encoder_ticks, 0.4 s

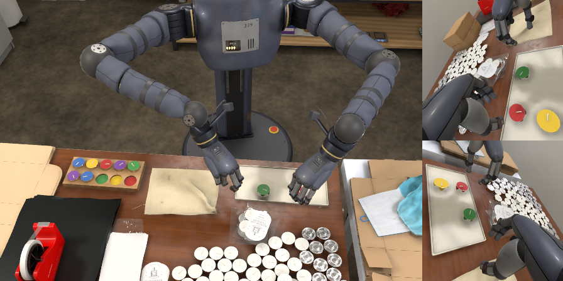R joints 106 40 -112 103 79 -43 36, 574 -103 66, -2 2 -100, 83 55 -1, 48, tips 15 15 124, 24 78 125, 6 78 125, -10 40 66, -22 39 59. L joints 83 32 -78 73 97 -62 -26, 643 100 71, 1 0 -100, -46 89 0, 35, tips 15 -22 125, 21 -72 125, 4 -72 125, -13 -72 122, -27 -74 109. Torso joints 518. Base. Camera 1263 -165 1032, -66 2 -76, 10 99 -5
3254,2507,769,3216,2952,1555,2462,48,15,15,124,24,78,125,6,78,125,-10,40,66,-22,39,59,2992,2412,1158,2880,3151,1346,1755,35,15,-22,125,21,-72,125,4,-72,125,-13,-72,122,-27,-74,109,518,0,0,2048

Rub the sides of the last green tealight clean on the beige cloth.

3224,2331,777,3119,2891,1544,2586,48,14,16,124,24,78,125,6,78,125,-10,40,66,-21,38,59,2995,2452,1155,2867,3188,1335,1698,36,15,-22,125,21,-72,126,4,-72,126,-13,-72,122,-27,-74,109,518,0,0,2048
